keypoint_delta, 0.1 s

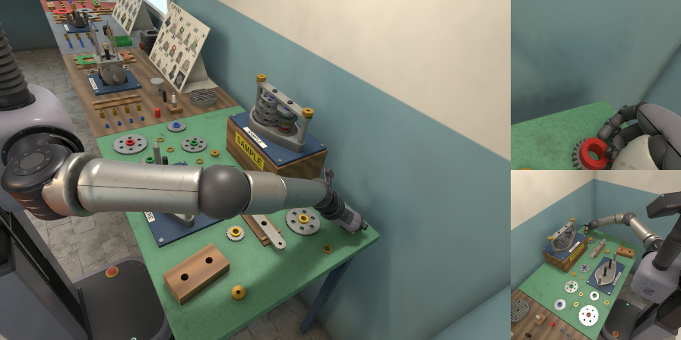R 322 631 507, 19 89 41, 89 2 -45, 26, tips 13 13 90, 13 66 91, 5 36 63, -8 33 55. Base. Camera 636, 7 67 74, 99 -10 0

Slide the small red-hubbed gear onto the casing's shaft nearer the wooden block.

R500502500496500502504500498t501501500i500500500m500501500r500500500 B500500500
